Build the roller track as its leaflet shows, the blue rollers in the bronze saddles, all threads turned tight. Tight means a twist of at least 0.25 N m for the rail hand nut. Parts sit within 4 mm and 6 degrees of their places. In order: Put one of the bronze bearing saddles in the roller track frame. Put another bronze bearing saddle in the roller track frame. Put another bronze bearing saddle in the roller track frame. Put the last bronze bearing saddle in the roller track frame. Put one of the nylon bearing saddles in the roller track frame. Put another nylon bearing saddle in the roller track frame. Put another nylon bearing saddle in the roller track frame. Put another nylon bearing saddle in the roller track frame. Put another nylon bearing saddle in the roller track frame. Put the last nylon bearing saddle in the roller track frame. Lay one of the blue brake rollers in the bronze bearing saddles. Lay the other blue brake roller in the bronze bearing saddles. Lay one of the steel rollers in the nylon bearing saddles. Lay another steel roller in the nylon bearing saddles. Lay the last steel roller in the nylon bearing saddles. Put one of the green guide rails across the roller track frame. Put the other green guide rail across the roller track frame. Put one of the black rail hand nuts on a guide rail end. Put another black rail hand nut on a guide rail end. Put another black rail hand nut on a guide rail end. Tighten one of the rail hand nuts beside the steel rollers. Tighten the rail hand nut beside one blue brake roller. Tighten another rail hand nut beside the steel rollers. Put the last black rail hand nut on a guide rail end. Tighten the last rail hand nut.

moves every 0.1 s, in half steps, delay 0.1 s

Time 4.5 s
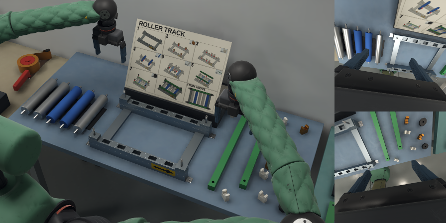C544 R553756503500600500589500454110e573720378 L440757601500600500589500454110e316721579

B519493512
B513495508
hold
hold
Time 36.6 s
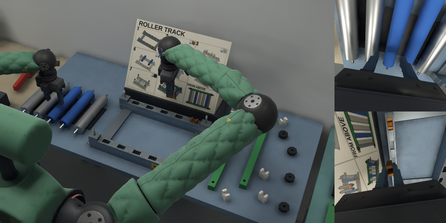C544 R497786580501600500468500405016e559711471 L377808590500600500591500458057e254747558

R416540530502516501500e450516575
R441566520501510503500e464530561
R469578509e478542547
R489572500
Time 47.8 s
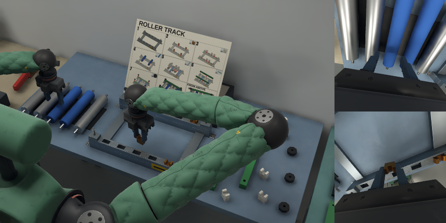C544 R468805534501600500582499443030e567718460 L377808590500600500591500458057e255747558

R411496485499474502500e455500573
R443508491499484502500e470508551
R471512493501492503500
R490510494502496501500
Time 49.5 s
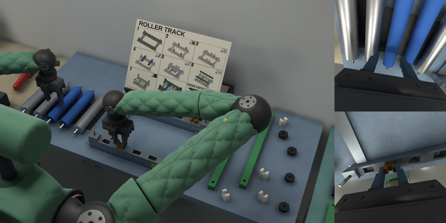C544 R451809531501600501590500457030e558718475 L377808590500600500591500458057e255748558

R501508496
R501506498
R501506498
R501508498
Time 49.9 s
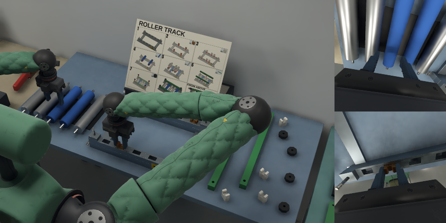C544 R451812531501600501590500457030e558719476 L377808590500600500591500458057e255748558

R501506496
hold
hold
hold
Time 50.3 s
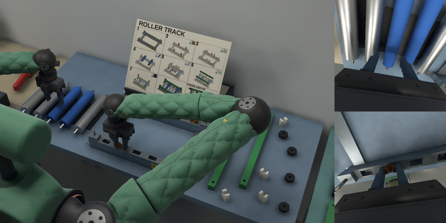C544 R451813530501600501590500457030e558720476 L377808590500600500591500458057e255748558

R499498497500500500510
R499498497500500500508
hold
hold
R501482498
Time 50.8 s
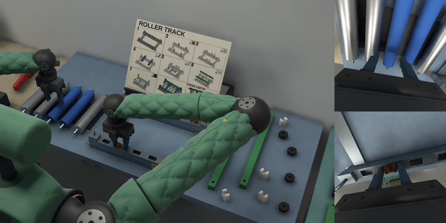C544 R451813530501600500590500457038e558720476 L377808590500600500591500458057e255748558

R501452498e498478493
R508424495500500500510e505460476
R522406487e514458458
R547414479500502500500e529472436
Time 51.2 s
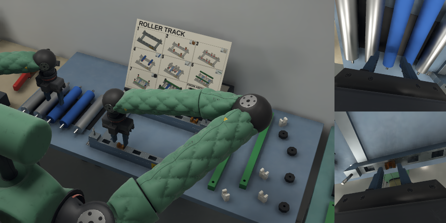C544 R451805530501600501591500457038e558715474 L377808590500600500591500458057e255747558

R572438468500506500500e543490416
R592470461500510500500e552510404
R599494459500510500500e553524402
R599506459500510500500e549532401
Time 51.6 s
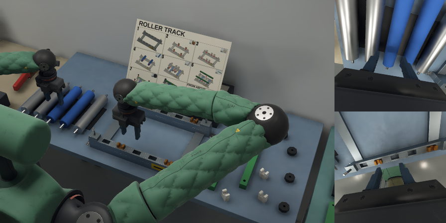C544 R465792525501600501589500454048e567711455 L377807589500600500591500458057e255747558

R598508458498510499500e548536398
R601510455498510499500e540536395
R603510456500508500500e535540391
R602510458500508500500e530542394
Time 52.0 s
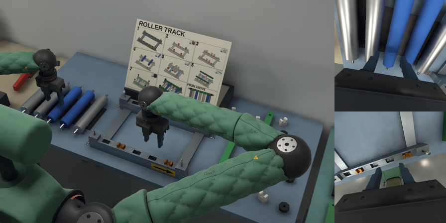C544 R486794516500600500585500448048e578718431 L377808590500600500591500458057e255748558

R605510457500510500500e524544393
R602508458501510498500e518542398
R602510458499510497500e511540404
R600508457498508499500e506538408
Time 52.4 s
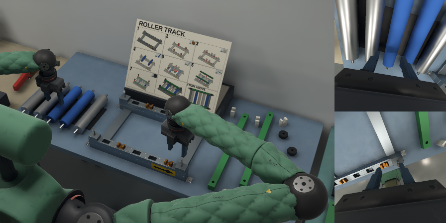C544 R508796507500600501582501442048e583727406 L377808589500600500591500458057e255747558

R602508458500508500500
R600510457501510498500
R600510457501510498500
R598508458498510499500
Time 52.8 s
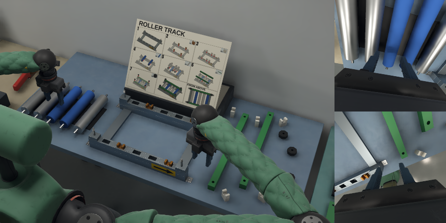C544 R530799499500600501578500437048e583737384 L377807589500600500591500458057e255748558

R599508459498510499500
R599510459501508498500e487528439
R599510459501508498500e486522441
R600508457500510500500
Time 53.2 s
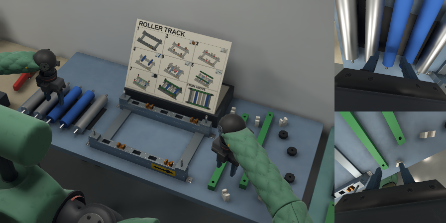C544 R551801490500600500573500432048e581745367 L377807589500600500591500458057e255748558

R598508458500510500500
R597512460499510497500
R592518462499508497500
R567526472501506498500
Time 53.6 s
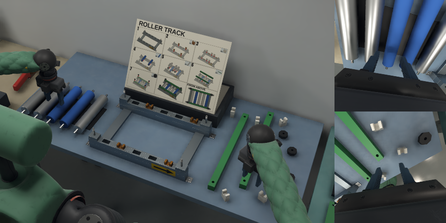C544 R572804481500600500568500427048e577751355 L377807589500600500591500458057e255748558

R537534482
R511526494
R501512498
hold
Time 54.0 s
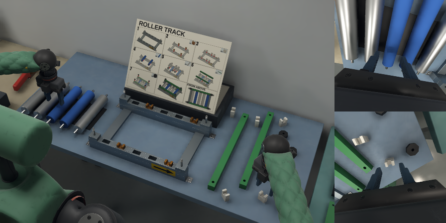C544 R582811477500600500566500425048e576754351 L377807589500600500591500458057e255748558

hold
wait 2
R496496500
R493496502
R495496502
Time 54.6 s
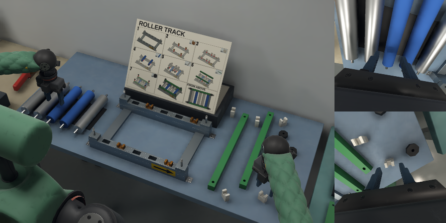C544 R582811477500600500566500425048e576754351 L377807589500600500591500458057e255748559

hold
hold
hold
R496516499
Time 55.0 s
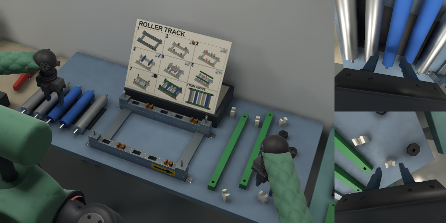C544 R582811478500600500566500425048e576754351 L377807589500600500591500458057e255748559

R496534499498498499500
R496538499
R498530499
R498518499
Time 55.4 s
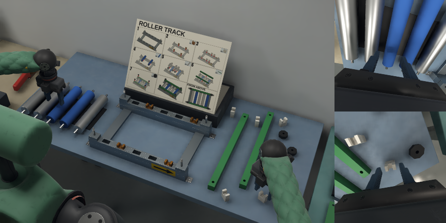C544 R582818478500600499567499426048e576754352 L377807589500600500591500458057e255748559

R497508497
hold
hold
R497496501502500501460
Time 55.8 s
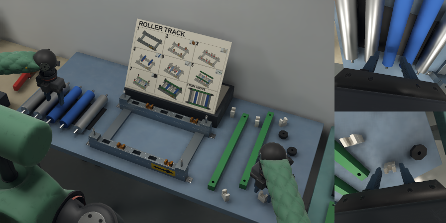C544 R582820477501600500567499426048e576754352 L377807589500600500591500458057e255748558

R497496501500500500460
R498496499500500500460
R498496499500500500460
hold
